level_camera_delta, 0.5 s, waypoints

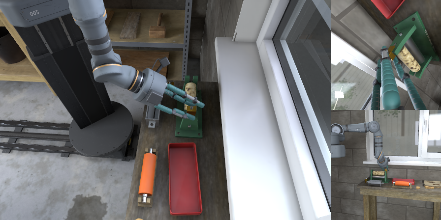R 79 562 402, 82 57 -6, -57 82 5, 43. Camera 702, -2 82 58, 100 2 0

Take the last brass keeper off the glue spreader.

R502502500499501499457
